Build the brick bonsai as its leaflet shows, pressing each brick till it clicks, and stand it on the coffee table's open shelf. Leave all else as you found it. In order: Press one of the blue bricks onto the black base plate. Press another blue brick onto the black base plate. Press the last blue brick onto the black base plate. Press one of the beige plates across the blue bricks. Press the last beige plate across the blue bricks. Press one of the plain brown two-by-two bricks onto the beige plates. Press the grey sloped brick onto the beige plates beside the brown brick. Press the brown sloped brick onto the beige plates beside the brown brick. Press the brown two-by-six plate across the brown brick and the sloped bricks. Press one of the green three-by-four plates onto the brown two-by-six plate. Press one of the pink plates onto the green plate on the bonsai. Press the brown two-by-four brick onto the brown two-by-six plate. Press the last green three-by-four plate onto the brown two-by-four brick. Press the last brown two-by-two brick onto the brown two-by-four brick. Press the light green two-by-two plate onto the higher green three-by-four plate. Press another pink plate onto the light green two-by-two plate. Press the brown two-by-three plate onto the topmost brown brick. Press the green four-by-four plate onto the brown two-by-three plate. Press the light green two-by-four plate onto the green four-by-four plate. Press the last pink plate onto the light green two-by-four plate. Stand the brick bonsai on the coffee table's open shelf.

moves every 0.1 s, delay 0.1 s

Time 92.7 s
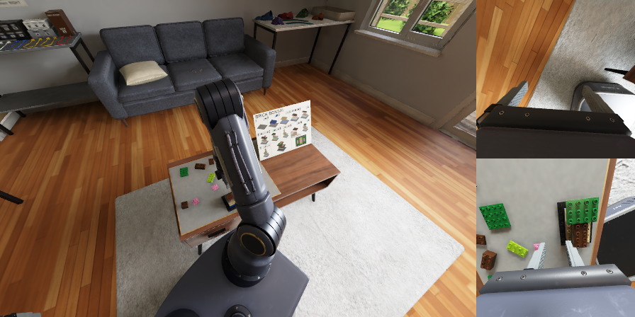C550 R482682359501600500545500411038e490552329 L343666224500600500566500575110e394554201 E451550

R462529515500501501500
R477533509
R491528504
R498517502
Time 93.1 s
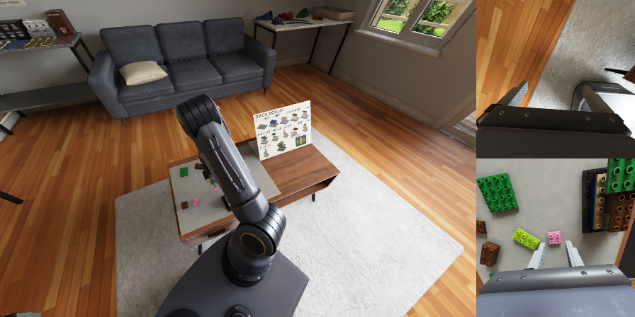C550 R468693364500600500545500410038e476563334 L343666224500600500566500575110e394554201 E451550

hold
R501501500
hold
hold
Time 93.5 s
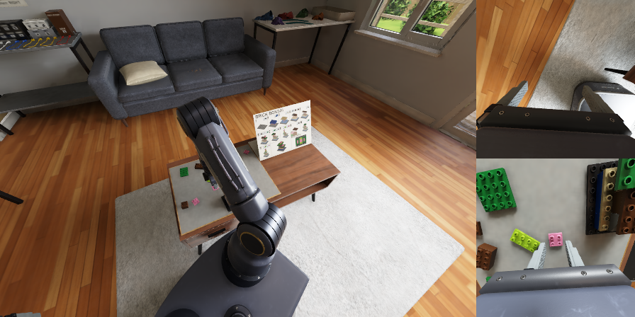C550 R467696364500600500544500410038e475566336 L343666224500600500566500575110e394554201 E451550

hold
R501511500
R501519500
R501517499
R501511499
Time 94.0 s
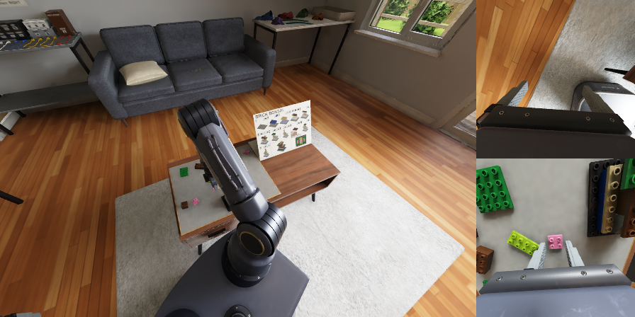C550 R468699364500600500544500410038e474569338 L343666224500600500566500575110e394554201 E451550

hold
hold
hold
R500501500500500500462
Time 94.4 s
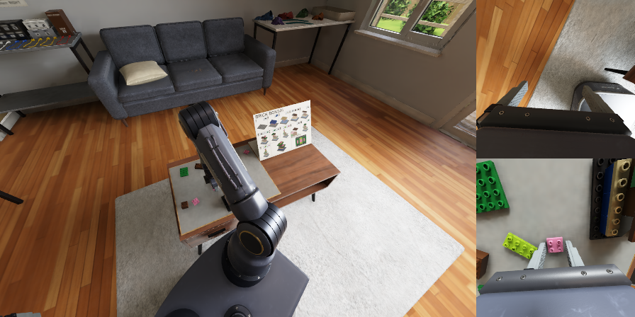C550 R468702364500600500545500410038e474571340 L343666224500600500566500575110e394554201 E451550

hold
hold
hold
hold
hold
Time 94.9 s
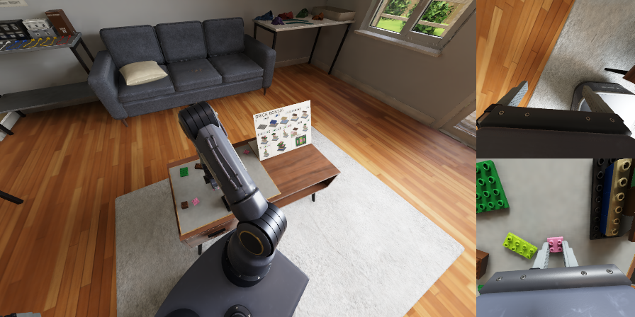C550 R468702364500600500545500410024e474571340 L343666224500600500566500575110e394554201 E451550

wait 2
R502485500
R504468499500499500500
R514456494e523458474
R527455489500499500500
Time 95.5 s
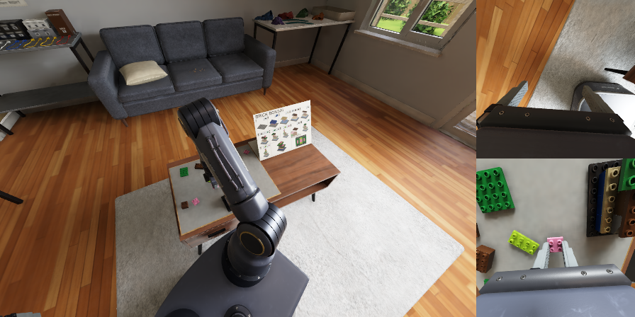C550 R468695364500600500545500411024e476565336 L343666224500600500566500575110e394554201 E451550

R542466484
R553481479
R556495478499499499500
R554501479
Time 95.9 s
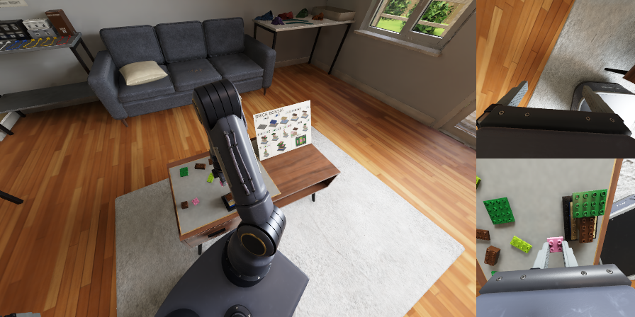C550 R484680358499600501546501411024e491551329 L343665224500600500566500575110e394554201 E451550

R543506484500499500500
R529508489
R516510494
R506509498
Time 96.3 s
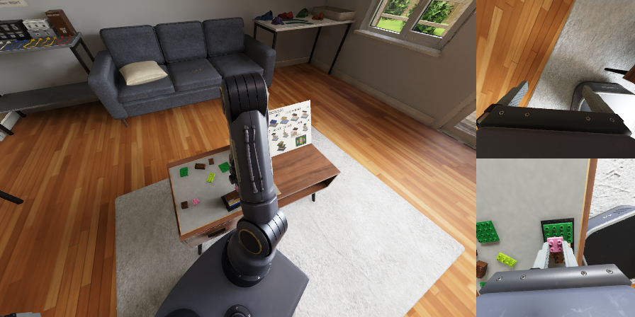C550 R502681350499600500547501412024e504549331 L343665224500600500566500575110e394554201 E451550

R501507500
R500505500
hold
hold
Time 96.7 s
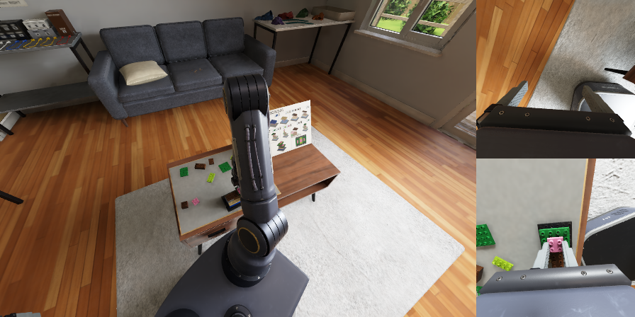C550 R504684350500600500547500412024e504550334 L343665224500600500566500575110e394554201 E451550

R501502501
hold
hold
R500502499
R500503499
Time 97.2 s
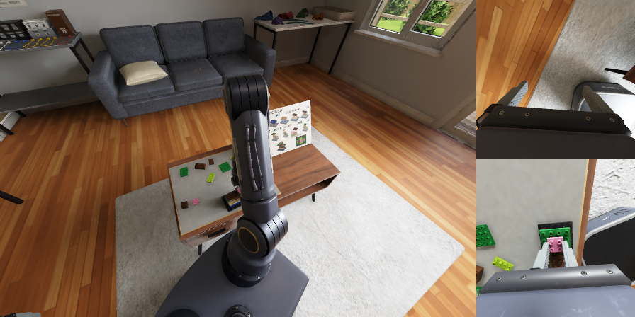C550 R504684350500600500547500412024e504550334 L343665224500600500566500575110e394554201 E451550

R500504499
R500504500
R501504500
R501505500
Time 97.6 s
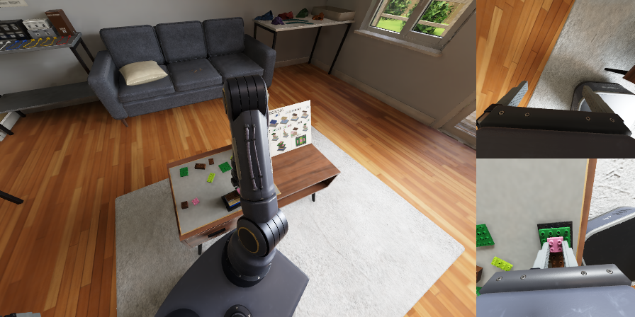C550 R503685350500600500547500412024e504551335 L343665224500600500566500575110e394554201 E451550

R501505500
R501506500
R501508500
R501508500
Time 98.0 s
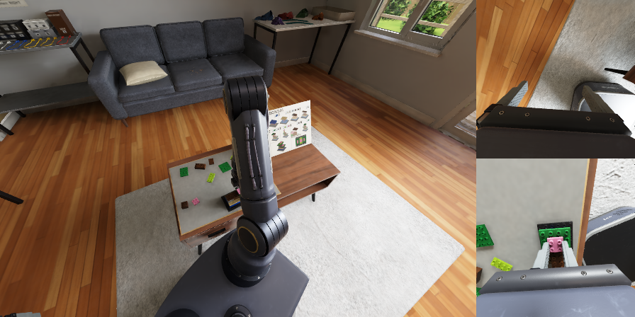C550 R503685350500600500547500412024e504552336 L343666224500600500566500575110e394554201 E451550

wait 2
R501504500
R501502500
R501501500
R501501500500500500510
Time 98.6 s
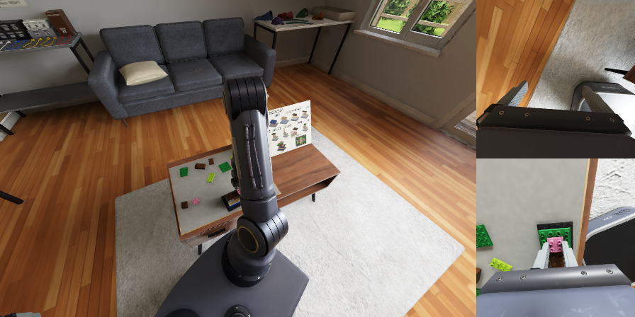C550 R503686350500600500547500412024e504552336 L343665224500600500566500575110e394554201 E451550

hold
hold
hold
hold
hold
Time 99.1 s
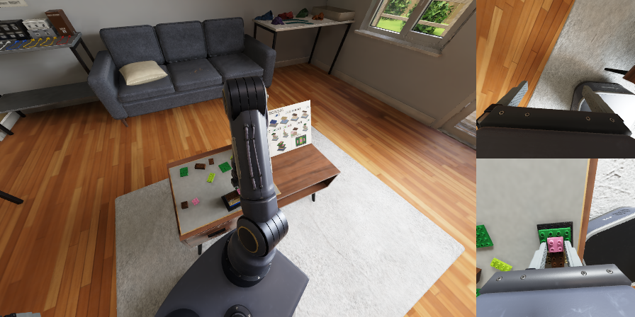C550 R503686350500600500547500412034e504552336 L343665224500600500566500575110e394554201 E451550

R500500500
R498489501
R494478505500501500500
R480478516500504500500
R466484528500507500504
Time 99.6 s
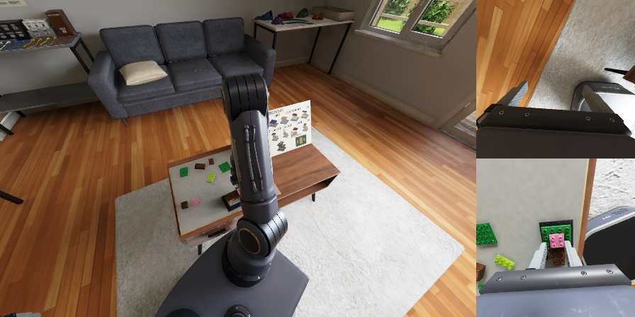C550 R502680351500600500547500412034e503548331 L343665224500600500566500575110e394554201 E451550

R458491535500509500500
R456496536500510500500
R457499535500510500500
R455500536500511500500
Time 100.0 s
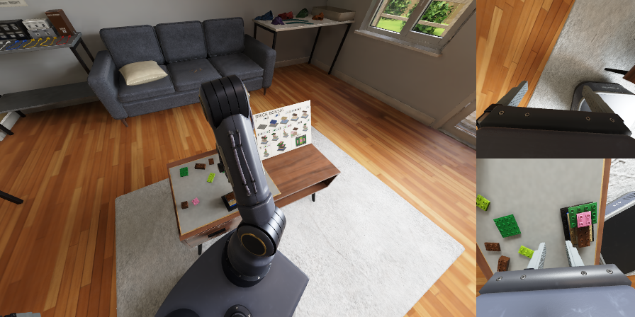C550 R486675364500600500535500406038e491550328 L343665224500600500566500575110e394554201 E451550

R455501536500512500500
R457502535501512501500
R458504535501512501500
R457507536501512501500
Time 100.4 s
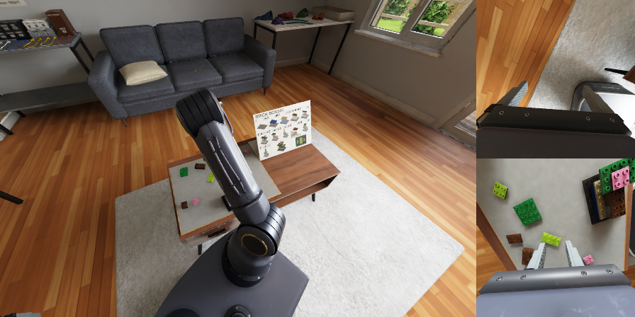C550 R467675380501600500519500402038e477559330 L343665224500600500566500575110e394554201 E451550

R458514535500511500500
R461521532500510500500
R467531527501509501500
R476536520501508501500
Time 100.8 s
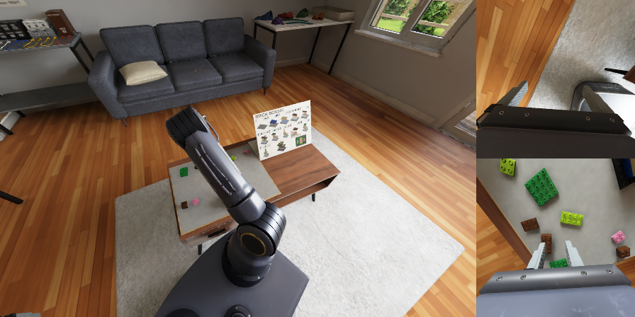C550 R449680395501600499502499400038e466575336 L343665224500600500566500575110e395554200 E451550

R486535513501506501500
R495529506501503501500
R500516502
hold
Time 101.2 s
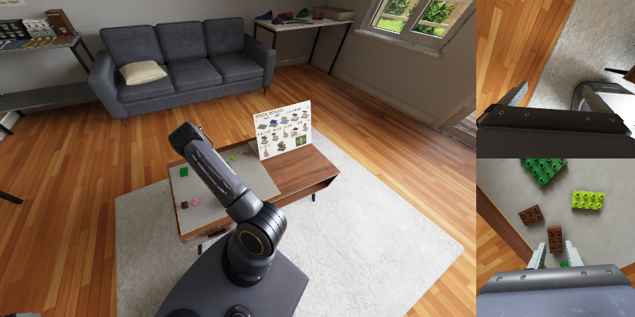C550 R442694400500600500493500400038e462590341 L343665224500600500566500575110e395554200 E451550

hold
R500501500500500500500
R500501500
hold
